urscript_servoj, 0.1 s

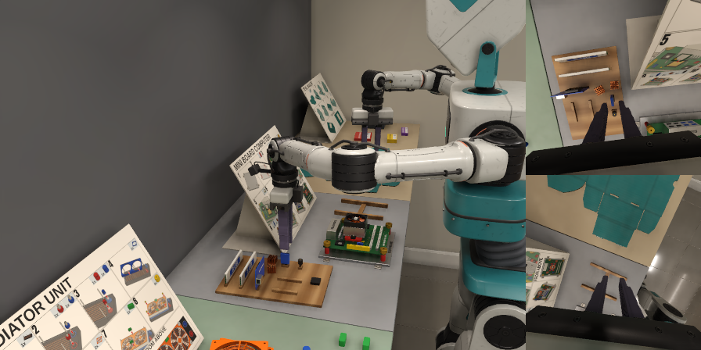R joints 96 71 -87 122 -83 96 128, 370 -310 168, 0 0 -100, -97 -23 0, 26. L joints 92 33 -100 83 93 -82 -127, 525 178 82, 0 0 -100, 5 -100 0, 26. Torso joints 402. Base. Camera 190 1304 722, 31 -88 -36, -95 -32 -3
servoj([1.6814, 1.2479, -1.5198, 2.1280, -1.4571, 1.6838, 2.2278]) # right
rq_move(202) # right
servoj([1.6089, 0.5740, -1.7418, 1.4570, 1.6222, -1.4302, -2.2183]) # left
rq_move(202) # left
set_torso([0.402])
set_base([0.000, 0.000, 0.0000])

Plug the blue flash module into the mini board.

rq_move(203) # right
servoj([1.5955, 0.5812, -1.7435, 1.4529, 1.6105, -1.4145, -2.2291]) # left
